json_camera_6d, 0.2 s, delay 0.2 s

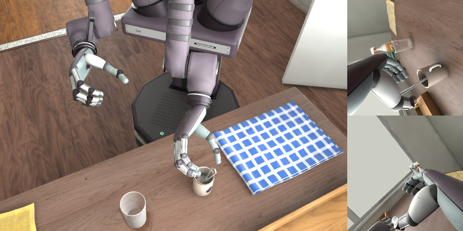R -151 -70 744, 78 57 -27, -58 50 -65, 71, tips 14 -1 140, 21 84 141, 4 85 140, -12 85 136, -27 88 120. L 81 127 777, 47 89 0, 87 -46 20, 49, tips 15 -10 140, 21 -74 141, 4 -73 141, -12 -74 136, -27 -76 121. Camera 807, 0 -63 -78
{"right": {"position": [-0.151, -0.070, 0.744], "rotation": [0.233, -0.660, -0.715, -0.581, 0.495, -0.646], "gripper": 0.071, "thumb": [0.014, -0.001, 0.140], "index": [0.021, 0.084, 0.141], "middle": [0.004, 0.085, 0.140], "ring": [-0.012, 0.085, 0.136], "little": [-0.027, 0.088, 0.120]}, "left": {"position": [0.081, 0.127, 0.777], "rotation": [-0.177, 0.096, 0.980, 0.867, -0.455, 0.201], "gripper": 0.049, "thumb": [0.015, -0.010, 0.140], "index": [0.021, -0.074, 0.141], "middle": [0.004, -0.073, 0.141], "ring": [-0.012, -0.074, 0.136], "little": [-0.027, -0.076, 0.121]}}

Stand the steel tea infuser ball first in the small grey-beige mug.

{"right": {"position": [-0.151, -0.070, 0.744], "rotation": [0.234, -0.659, -0.715, -0.581, 0.495, -0.647], "gripper": 0.071, "thumb": [0.015, -0.001, 0.140], "index": [0.021, 0.084, 0.141], "middle": [0.004, 0.085, 0.140], "ring": [-0.012, 0.085, 0.136], "little": [-0.027, 0.088, 0.120]}, "left": {"position": [0.060, 0.060, 0.774], "rotation": [-0.177, 0.096, 0.980, 0.867, -0.457, 0.201], "gripper": 0.050, "thumb": [0.015, -0.009, 0.139], "index": [0.021, -0.074, 0.141], "middle": [0.004, -0.074, 0.141], "ring": [-0.012, -0.075, 0.136], "little": [-0.028, -0.078, 0.121]}}
